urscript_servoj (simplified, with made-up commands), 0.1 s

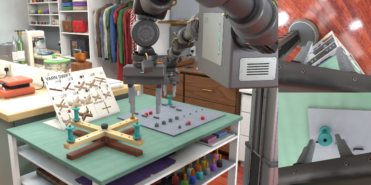R joints 18 79 -117 26 14 53 52, 103 -891 77, -1 0 -100, -81 59 1, 51. L joints 120 40 -113 134 -72 13 76, 401 259 335, 0 0 -100, 96 -27 0, 60. Torso joints 896. Base. Camera 509 1137 600, -10 -97 -24, -99 11 -1
right: servoj([0.3134, 1.3848, -2.0429, 0.4603, 0.2435, 0.9221, 0.9123])
right: rq_move(136)
left: servoj([2.0869, 0.7003, -1.9807, 2.3463, -1.2515, 0.2349, 1.3310])
left: rq_move(116)
set_torso([0.896])
set_base([0.000, 0.000, 0.0000])

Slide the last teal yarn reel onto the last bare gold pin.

right: servoj([0.2216, 1.3435, -1.9367, 0.3915, 0.2247, 0.9460, 0.8973])
left: servoj([2.0870, 0.7017, -1.9809, 2.3474, -1.2515, 0.2342, 1.3308])
set_base([0.000, 0.000, 0.0002])
